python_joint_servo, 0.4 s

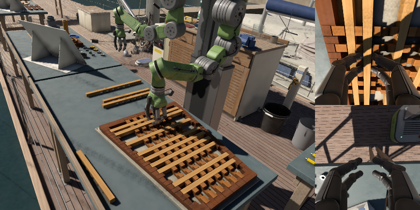R joints 72 -11 70 51 123 144 -39, 215 -607 85, 0 0 -100, 0 100 0, 23, tips 18 -19 146, 18 19 146, -18 19 146, -18 -19 146. L joints 4 -19 63 63 129 137 34, 472 220 32, 0 -1 -100, 1 100 -1, 11, tips 18 13 146, 18 -15 146, -18 -14 146, -18 13 145. Torso joints 746. Base. Camera 992 885 633, -53 -67 -52, -81 58 7
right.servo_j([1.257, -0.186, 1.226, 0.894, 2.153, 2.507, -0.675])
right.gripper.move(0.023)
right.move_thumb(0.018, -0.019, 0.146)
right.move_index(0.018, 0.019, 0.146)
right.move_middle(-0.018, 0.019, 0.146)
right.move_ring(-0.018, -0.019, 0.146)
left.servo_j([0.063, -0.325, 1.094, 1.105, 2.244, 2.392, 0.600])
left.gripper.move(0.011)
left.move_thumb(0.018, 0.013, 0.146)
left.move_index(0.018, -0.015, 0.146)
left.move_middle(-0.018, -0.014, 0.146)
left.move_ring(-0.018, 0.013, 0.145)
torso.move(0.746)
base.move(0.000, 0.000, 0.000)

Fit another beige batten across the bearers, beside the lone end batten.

right.move_thumb(0.018, -0.019, 0.147)
right.move_index(0.018, 0.019, 0.147)
right.move_middle(-0.018, 0.019, 0.147)
right.move_ring(-0.018, -0.019, 0.147)
left.servo_j([0.063, -0.324, 1.088, 1.108, 2.248, 2.385, 0.604])
left.gripper.move(0.012)
left.move_thumb(0.018, 0.014, 0.146)
left.move_index(0.018, -0.016, 0.146)
left.move_middle(-0.018, -0.015, 0.146)
left.move_ring(-0.018, 0.015, 0.146)
